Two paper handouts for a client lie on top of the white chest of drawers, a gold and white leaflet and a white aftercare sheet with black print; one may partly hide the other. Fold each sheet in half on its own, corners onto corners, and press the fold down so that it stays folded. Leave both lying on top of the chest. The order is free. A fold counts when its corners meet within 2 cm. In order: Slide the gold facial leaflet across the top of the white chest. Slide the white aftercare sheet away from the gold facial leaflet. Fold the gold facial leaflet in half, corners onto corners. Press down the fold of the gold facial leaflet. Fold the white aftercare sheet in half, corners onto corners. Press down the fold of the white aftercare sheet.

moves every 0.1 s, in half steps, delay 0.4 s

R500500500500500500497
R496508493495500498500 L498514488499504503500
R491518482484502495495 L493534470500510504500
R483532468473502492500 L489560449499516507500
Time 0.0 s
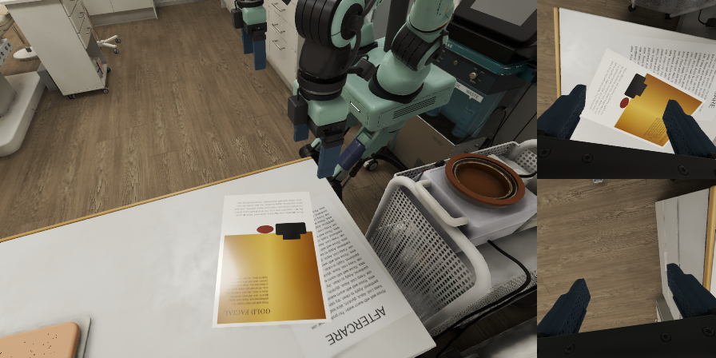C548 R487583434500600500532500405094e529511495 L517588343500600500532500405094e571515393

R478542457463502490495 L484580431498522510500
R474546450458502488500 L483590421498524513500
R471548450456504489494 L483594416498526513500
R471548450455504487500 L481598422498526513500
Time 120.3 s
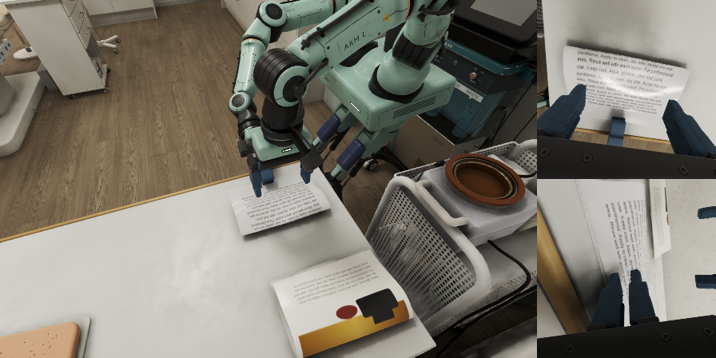C548 R496628363530535411511406467013e498575480 L503607343500600500405500468094e564528382

R498476510 L488494551
R495470521500500500510 L491496543
R486460546 L493498533
R478452570500500500522 L496500522
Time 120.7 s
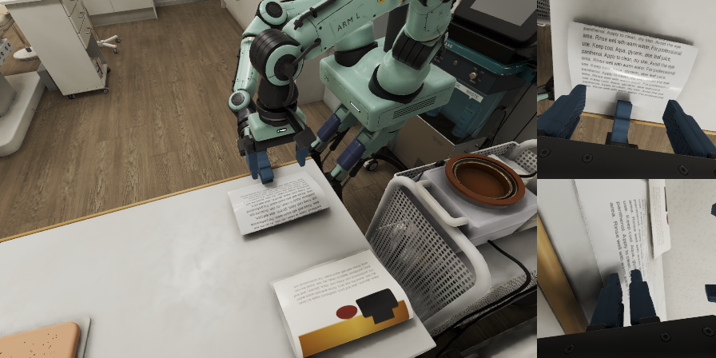C548 R496627363530536411512407466014e498574480 L501604353500600500405500468094e565525385

R469446591 L498500513
R469446600500500500514 L498500505
R471452592
R477462577
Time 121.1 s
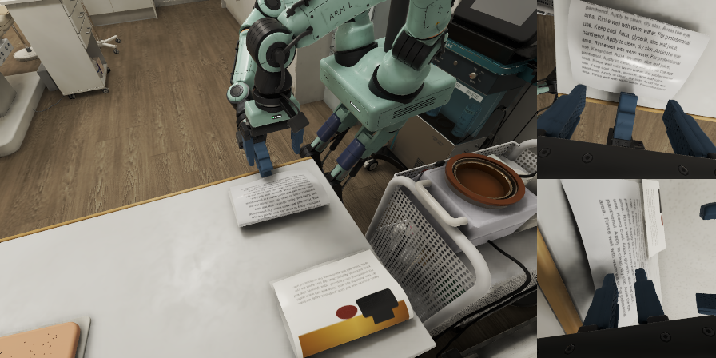C548 R494621368529536411512407466038e495567487 L499603361500600500405500468094e565522387

R487478548
hold
hold
hold
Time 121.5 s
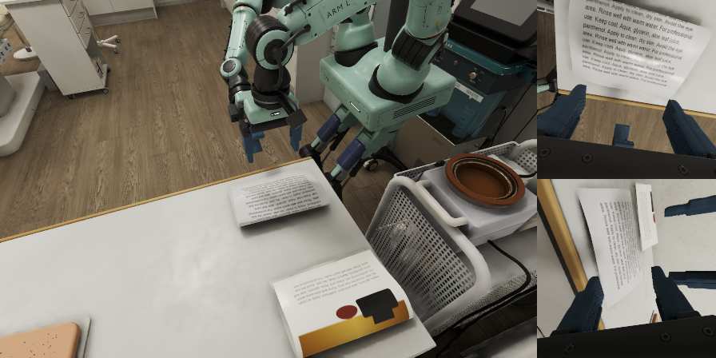C548 R489612383529536411512407466060e492559500 L499603362500600500405500468094e565522388

R499508480500500500490 L506514468500502500500
R498516458500500500473 L513528434500504500500
R499524433 L517542408500504500500
R498528420502500499487 L517550408500506500500
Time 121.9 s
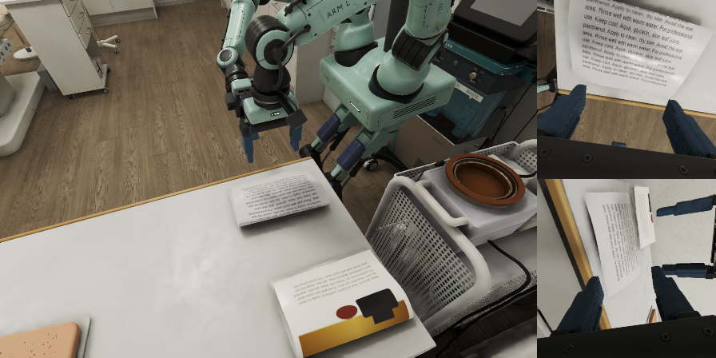C548 R487609389529536411512407466060e492556505 L499603362500600500405500468094e565522388

R500530414 L515562422
R501530416500500500494 L513574439
R504526421 L509570457
R504522435 L506558472
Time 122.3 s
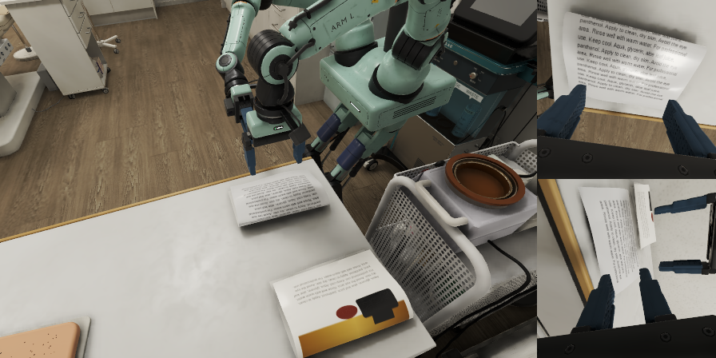C548 R487612383529536411511407466033e492559499 L500607353500600500405501470094e564526384

R504512460 L505548479
L508542480498498501500
R500500496 L508540476500496500500
L508534473500494500500
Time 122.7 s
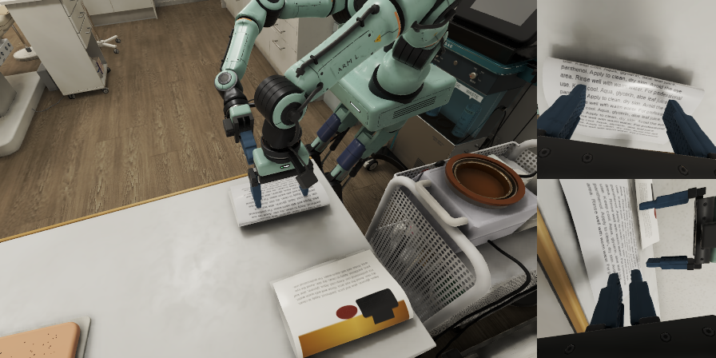C548 R488617368530536412511407466014e497567484 L503619341501600500404501471094e562534378

L509530475
L509524477
L505526484500498500500
L503528489
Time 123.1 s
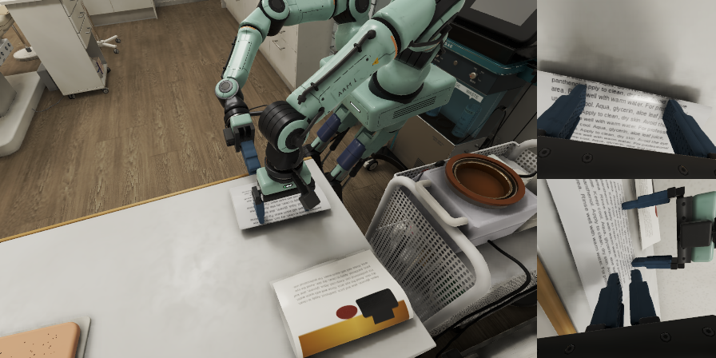C548 R488618363530536412511407466014e499570478 L504627338500600500404500471094e561539376

L502522495
hold
hold
hold
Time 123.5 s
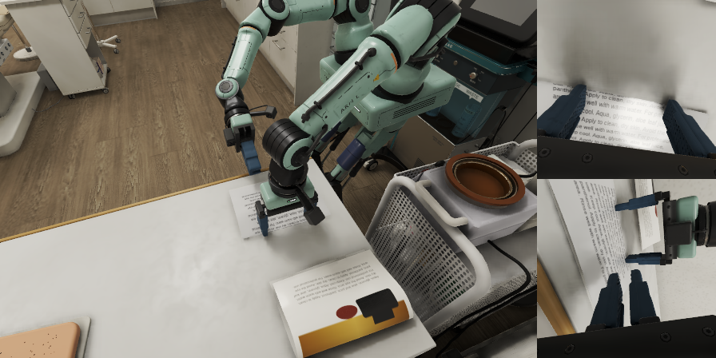C548 R488618363530536411511407466014e499570478 L506632334501600500405501468094e561543374

hold
R496502497
R495502496
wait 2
R498502496
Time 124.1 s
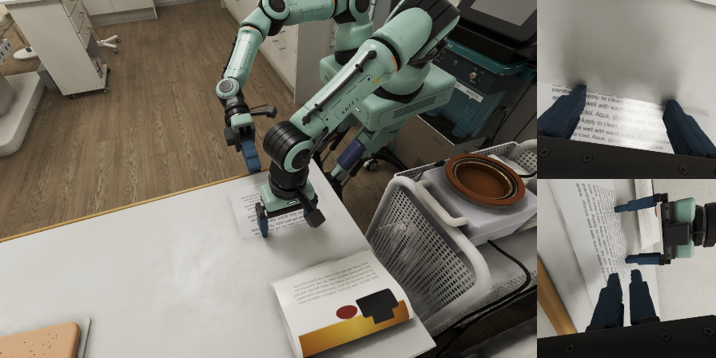C548 R488618363530536411511407466014e499570478 L505632333500600500405500468094e561544373

hold
hold
hold
R501516493500502500500
